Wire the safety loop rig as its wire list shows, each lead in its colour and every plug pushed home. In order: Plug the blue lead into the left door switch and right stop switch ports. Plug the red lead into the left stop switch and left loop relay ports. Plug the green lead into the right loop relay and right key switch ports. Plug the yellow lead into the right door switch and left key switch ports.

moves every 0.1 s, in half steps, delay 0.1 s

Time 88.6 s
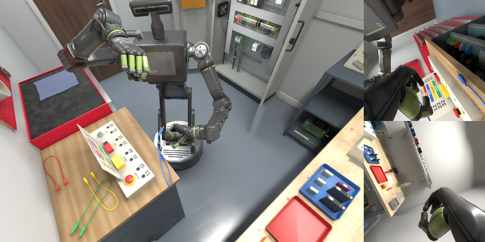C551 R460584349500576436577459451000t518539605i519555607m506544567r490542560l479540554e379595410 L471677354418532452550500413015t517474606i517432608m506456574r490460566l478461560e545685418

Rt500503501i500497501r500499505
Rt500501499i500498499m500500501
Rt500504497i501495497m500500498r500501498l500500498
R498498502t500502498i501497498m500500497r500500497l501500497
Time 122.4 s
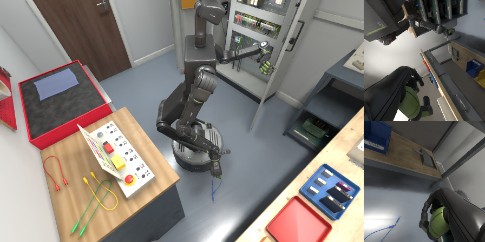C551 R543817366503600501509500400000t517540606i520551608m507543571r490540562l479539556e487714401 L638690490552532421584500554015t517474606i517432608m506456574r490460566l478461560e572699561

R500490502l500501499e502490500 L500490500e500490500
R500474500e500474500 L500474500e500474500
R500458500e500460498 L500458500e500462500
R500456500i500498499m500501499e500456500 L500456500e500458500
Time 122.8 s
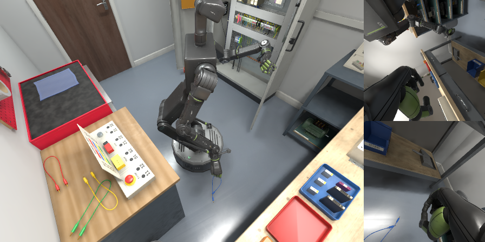C551 R543813366503600501509500400000t517540606i520551608m507543569r490541561l479540555e487711401 L638686490552532421584500555015t517474606i517432608m506456574r490460566l478461560e572697561

R498462500e502462502 L500462500e498462500
R500478500e502476502 L500478500e498476500
Le500494500
Rt500502499
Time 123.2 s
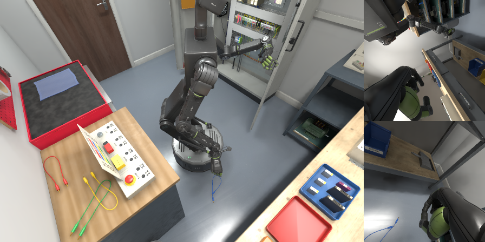C551 R543807366503600501509500400000t517540606i519551608m507544568r490541561l479540555e488704401 L639680490552532421584500555015t517474606i517432608m506456574r490460566l478461560e572689561

Ri500499499
hold
hold
R504496497500498502500t500500499i500501499m500500501 L500500502500498502500
R511492494503494506500t500493500i499508500m500499503r500500502l500500502 L501506504501496506500
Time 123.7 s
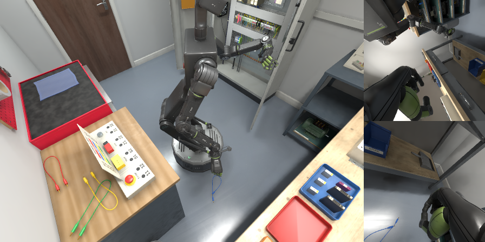C551 R543807366503600501509500400000t517540606i519551608m507544568r490541561l479540555e488704401 L639680490552532421584500555015t517474606i517432608m506456574r490460566l478461560e572689561

R521488492503490508500t500487501i498515500m499499505r500499503l501498503 L505516505504492511500
R529484491506488511500t500486501i498516500m499500505r500498503l500499504 L510528508506486519500
R535480490508484513500t500491501m500500502r500500502l500499503 L515540514507478527500
R537478489508480513500t500496500m500500502r500500502 L515550518508472535500
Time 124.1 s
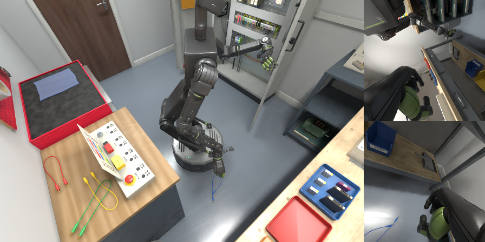C551 R547805365497600503515504401010t517529607i518565608m506543573r490540564l479539558e490704397 L640684491553539425580506560015t517474606i517432608m506456574r490460566l478461560e571690562

R541474491510478512500t500499500 L516554520509470539500
R545472492513476514500i500499500 L514558520509468539500
R548468495515472514500 L510558521507466539500
R547466500514470510500t500501500 L508560523507466539500
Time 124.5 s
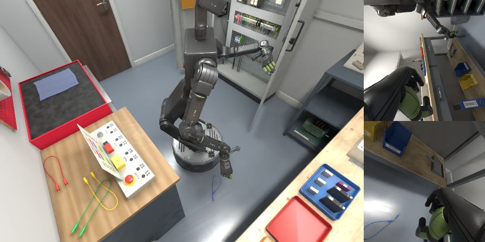C551 R556800363486599510530514406016t517525607i517569607m506543574r490540566l478539560e495702388 L643697496555558440561521577015t517474606i517432608m506456574r490460566l478461560e568691563

R545464502514470508500 L507560525507466539500
R543462504514468508500 L503558526505464540500
R543462504513468506500 L501558526503464540500
R543462504515468503500 L499558527503464538500
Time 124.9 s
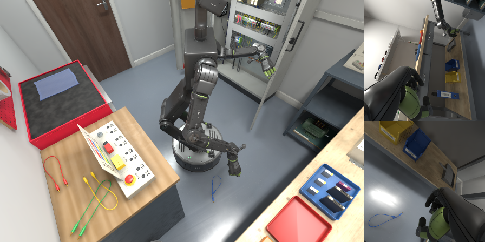C551 R565793363476596516549526417015t517526607i517568607m506543574r490540566l478539560e500698377 L645711501548577457531531590015t517474606i517432608m506456574r490460566l478461560e564693565

R542460507513468502500e526470455 L495560527503464538500
R538458509512466498500 L493560528502462536500
R536458508512466498500 L491558528502462536500
R536460508510468498500 L489558528502462536500
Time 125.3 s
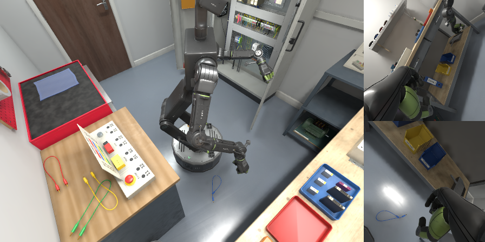C551 R574785364470594518567534434015t517526607i517568607m506543574r490540566l478539560e506692368 L644725507534589470495533594015t517474606i517432608m506456574r490460566l478461560e559695566

R536458510509468496500 L487558529502460534500
R534458510509466494500 L485558529500460535500
R532456510509466492500 L481556530500460535500
R530456511507468493500 L479558530500458533500
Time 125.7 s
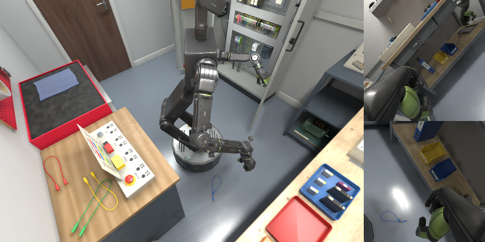C551 R582776366468593517582536456015t517526607i517568607m506543574r490540566l478539560e510686361 L641738514517596479460526588015t517474606i517432608m506456574r490460566l478461560e555697567

R530456511507468493500 L477558531499458531500
R528456511506466491500 L475558531499458531500
R526456510504466491500 L473556531501456530500
R526456510504468489500 L471556532501454530500
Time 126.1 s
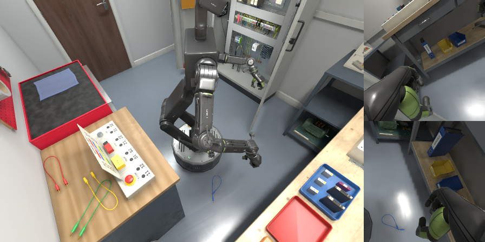C551 R589767368469594514592533480015t517526607i517568607m506543574r490540566l478539560e514680356 L635751520499598481430513570015t517474606i517432608m506456574r490460566l478461560e550699567

R526456511504468489500 L467558532501454528500
R524454512504468487500 L465558533501454526500
R522454510502468487500 L463556533501454526500
R520456511502468487500 L460556536501454526500
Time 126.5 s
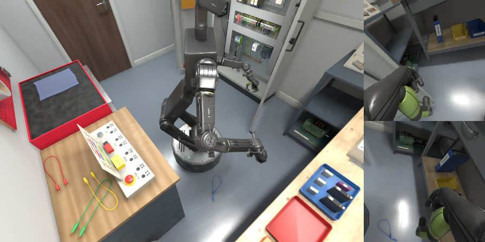C551 R596758370474596509597526504015t517526607i517568607m506543574r490540566l478539560e517675352 L628764527485597479409495542015t517474606i517432608m506456574r490460566l478461560e543702566

R521456513501468486500 L456556536502454524500
R520454511501468486500 L454556537504452522500
R518454511501468486500 L451554535504452522500
R518454511501470484500 L448554538504452522500
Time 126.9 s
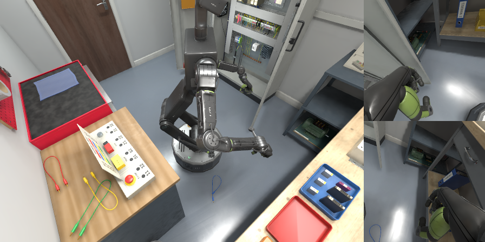C551 R601749372482598505595516528015t517526607i517568607m506543574r490540566l478539560e518669349 L619776535476593473403477508015t517474606i517432608m506456574r490460566l478461560e536705564

R518456511499470482500 L444554539506450519500
R516456511499468482500 L440552539507450517500
R514454512499470482500 L438550540509450517500
R514454512497470482500 L434550542509450517500
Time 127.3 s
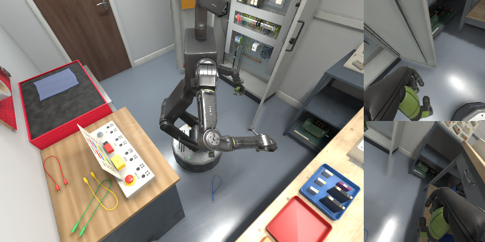C551 R605740374494600502587504549015t517526607i517568607m506543574r490540566l478539560e519665347 L607788543474591467411464471015t517474606i517432608m506456574r490460566l478461560e528708559

R515456514497470482500 L428550541511450514500
R512456512497470482500 L424546542512450512500
R510454512497472482500 L420544543512450510500
R510456512496472480500 L416542544514450510500
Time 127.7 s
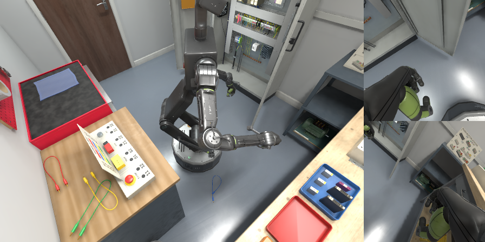C551 R609730377507600500573495568015t517526607i517568607m506543574r490540566l478539560e519662346 L592798552478591465433459438015t517474606i517432608m506456574r490460566l478461560e518710553

R510456512496472480500 L412540544516450507500
R510456512496472480500 L409536545518450507500e457496485
R508456513496472478500 L401532546519450505500e456490506
R507456515496472478500 L397528549521452504500e454488502
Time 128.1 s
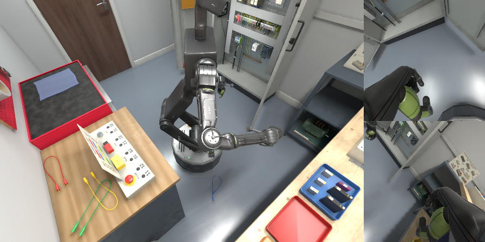C551 R612721379521598500556487582015t517526607i517568607m506543574r490540566l478539560e519661346 L574807561486594468463465414015t517474606i517432608m506456574r490460566l478461560e509710547

R507456515496474480500 L390522546523452502500e453486498
R506458513496476480500 L386518545524452500500e452484503
R506462511496478480500 L380512544526454497500e450482503
R502470512497482484500 L379506540526456495500e451482499
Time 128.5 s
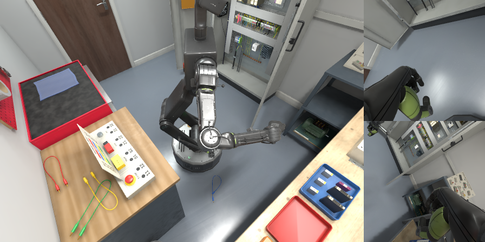C551 R614711382536593503536482592015t517526607i517568607m506543574r490540566l478539560e518661346 L551812572494598480497480402015t517474606i517432608m506456574r490460566l478461560e499707548

R502474510498486488500 L392502534523462494500e457480500
R503480508498488490500 L411498526519470494500e468484502
R503484506499490492500 L436496520513480496500e475488498
R503488504499494494500 L459496511508488499500e483492495
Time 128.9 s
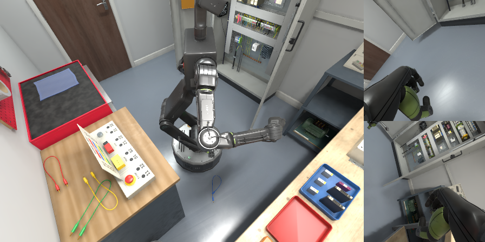C551 R615706384545589507523481595015t517526607i517568607m506543574r490540566l478539560e518662346 L528813580502600497524496403015t517474606i517432608m506456574r490460566l478461560e489703548

R503494504499496496500 L479498506504494499500
hold
hold
hold
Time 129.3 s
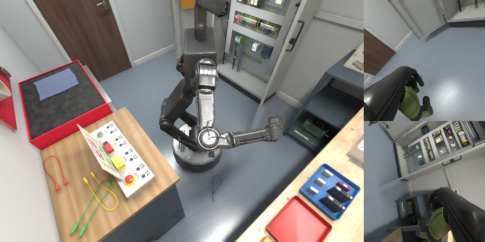C551 R615704384548587508519481596015t517526607i517568607m506543574r490540566l478539560e517663346 L521813582504600501530500404015t517474606i517432608m506456574r490460566l478461560e487702547

hold
hold
L504502501
R503498504
hold
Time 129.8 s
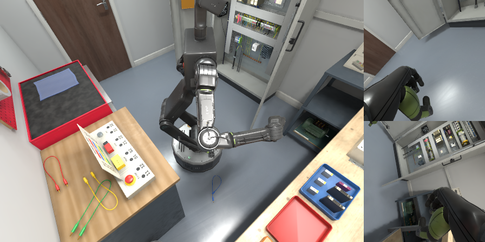C551 R615704384548588508519481596015t517526607i517568607m506543574r490540566l478539560e517663346 L522813582504600501530500404015t517474606i517432608m506456574r490460566l478461560e487702547

hold
hold
R500484502
R500464502
R500436502
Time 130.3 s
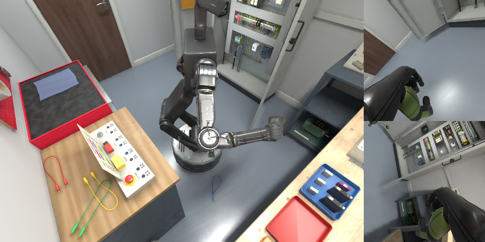C551 R615703385548588508519481596015t517526607i517568607m506543574r490540566l478539560e518662346 L522813582504600501529500404015t517474606i517432608m506456574r490460566l478461560e487702547

R500410502e507450484
R502398502
R502402502
R500426502
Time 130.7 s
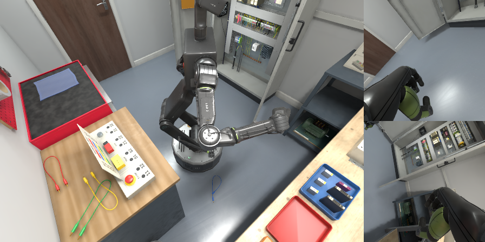C551 R615686385548587508519481596015t517526607i517568607m506543574r490540566l478539560e518654343 L522813582504600501529500404015t517474606i517432608m506456574r490460566l478461560e487702547

R500454502 L502500500
R502478502
R502492502
hold
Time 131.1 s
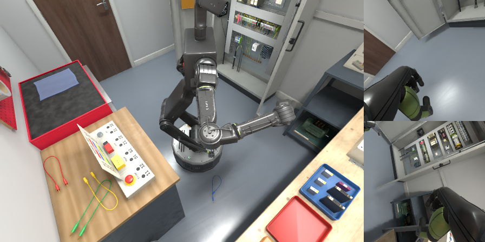C551 R615674385548587508519481596015t517526607i517568607m506543574r490540566l478539560e520650342 L522813582504600501529500404015t517474606i517432608m506456574r490460566l478461560e487702547

hold
B500500499
B500500496
B500500492
B500500487
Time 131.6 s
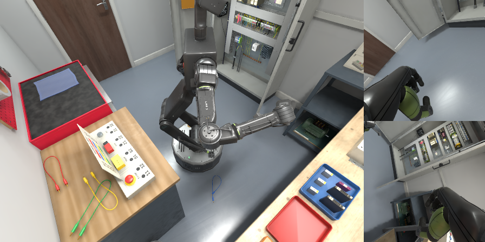C551 R614674384548587508520481596015t517526607i517568607m506543574r490540566l478539560e519650342 L523813582504600501529500404015t517474606i517432608m506456574r490460566l478461560e488702547

B500500483
B501499479
B501499475
B501499470
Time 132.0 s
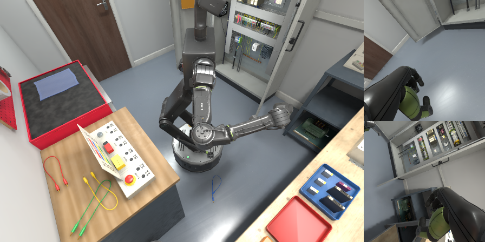C551 R609674378548587505525481595015t517526607i517568607m506543574r490540566l478539560e513650342 L529813581504600500523499403015t517474606i517432608m506456574r490460566l478461560e491702548

B500500466
B501500463
L500500502 B501499459
B501499455
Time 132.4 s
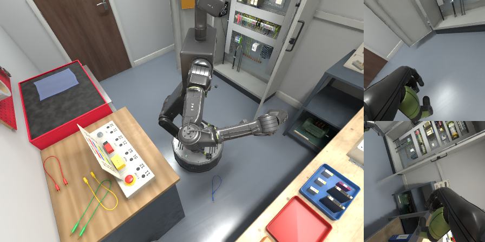C551 R599674368548587500535481592015t517526607i517568607m506543574r490540566l478539560e500650342 L540813578504600500513500401015t517474606i517432608m506456574r490460566l478461560e499702550

B501499451
B501499448
B501499444
B501499441
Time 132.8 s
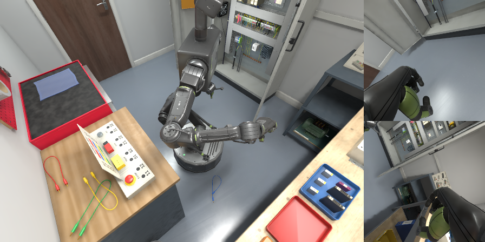C551 R582674356548587493549481585015t517526607i517568607m506543574r490540566l478539560e481650345 L556813572504600499498500400015t517474606i517432608m506456574r490460566l478461560e510702551

B501499438
B501499435
B501499432
B502499429
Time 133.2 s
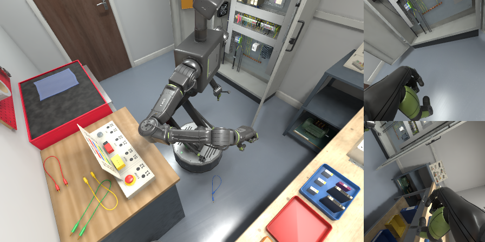C551 R558674344546587484564481574015t517526607i517568607m506543574r490540566l478539560e457650353 L574813561503600499479500402015t517474606i517432608m506456574r490460566l478461560e525702549

B502499427
B502498424
B501498422
B501498421
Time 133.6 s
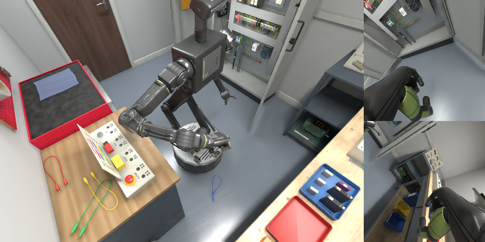C551 R529674336541587474579481558015t517526607i517568607m506543574r490540566l478539560e433650367 L593813545503600498457499409015t517474606i517432608m506456574r490460566l478461560e541702544

B501499419
B502499417
R504498501500500502500 B502499416
B502498415
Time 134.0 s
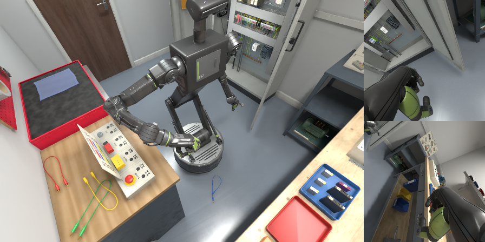C551 R494674336533587465591481537015t517526607i517568607m506543574r490540566l478539560e409650389 L608813522502600497437500423015t517474606i517432608m506456574r490460566l478461560e558702534

B502498414
B502498413
B501499413
B501499413
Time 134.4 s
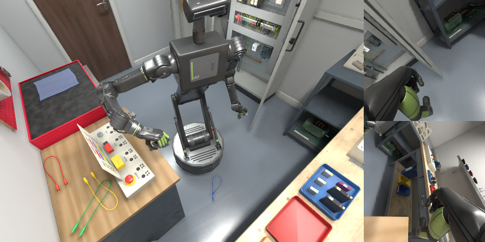C551 R460674344522588458597481512015t517526607i517568607m506543574r490540566l478539560e391649418 L617813495502600497419500442015t517474606i517432608m506456574r490460566l478461560e572702519

B502498413
B502498412
B502498413
B502499414
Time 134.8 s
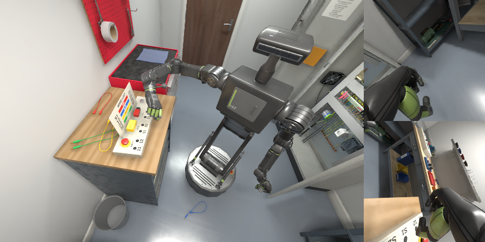C549 R472649382475588459560481423015t517526607i517568607m506543574r490540566l478539560e500624479 L682788324498600497408500540015t517474606i517432608m506456574r490460566l478461560e680677375

B502499415
B501498415
B501498416
B501499418
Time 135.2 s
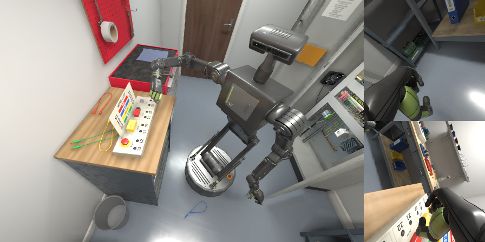C549 R471649417465588467539481410015t517526607i517568607m506543574r490540566l478539560e522624504 L659788308497600498422499562015t517474606i517432608m506456574r490460566l478461560e670677358

B502499420
B502498422
B502498424
B501499426
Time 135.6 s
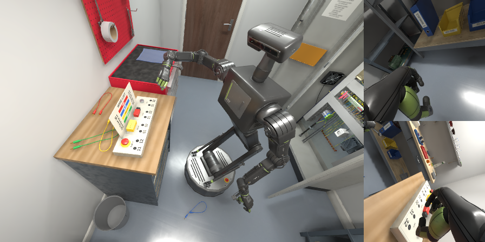C549 R478649450458588476516481403015t517526607i517568607m506543574r490540566l478539560e549624522 L634788298497600498439499579015t517474606i517432608m506456574r490460566l478461560e656677344

B501499428
B501499431
B502499434
B502499437
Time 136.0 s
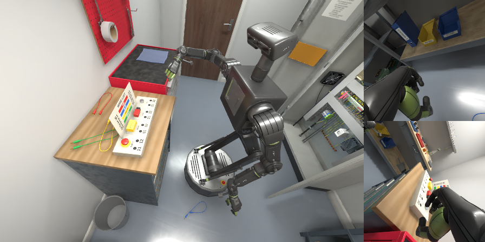C549 R491649477454588485495481402015t517526607i517568607m506543574r490540566l478539560e576624532 L611788295497600499457500590015t517474606i517432608m506456574r490460566l478461560e642677335

B501499440
B501499443
B501499446
B501499449
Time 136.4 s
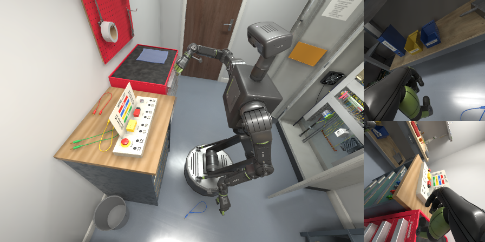C549 R505649496452588494477481405015t517526607i517568607m506543574r490540566l478539560e599624535 L591788296496600500474500597015t517474606i517432608m506456574r490460566l478461560e628677330

B501499453
B501499457
B501499461
B501499465
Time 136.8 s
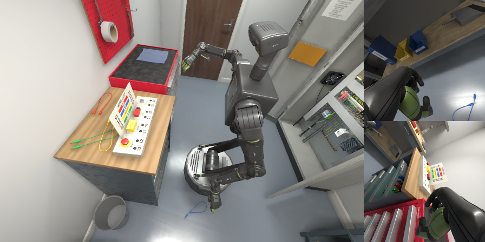C549 R519649510452588501464481409015t517526607i517568607m506543574r490540566l478539560e618624535 L576788300496600500488500599015t517474606i517432608m506456574r490460566l478461560e617677327

B501500469
B500500473
B500500477
B500499482
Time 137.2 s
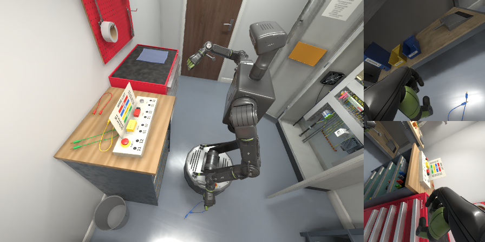C549 R529649517452588505456481412015t517526607i517568607m506543574r490540566l478539560e631624533 L566788303496600500497500600015t517474606i517432608m506456574r490460566l478461560e610677327

B500499486
B500500490
B501500494
hold
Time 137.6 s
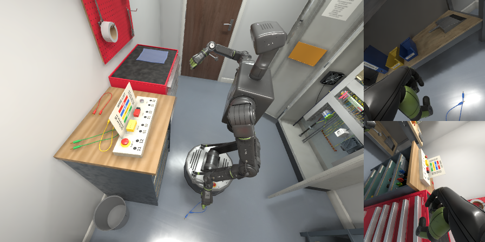C549 R533649521453588507453481414015t517526607i517568607m506543574r490540566l478539560e637624532 L562788305496600500501500600015t517474606i517432608m506456574r490460566l478461560e606677327

hold
hold
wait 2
R498502499 L498502499
R498506499e500508500 L498508499e500508500
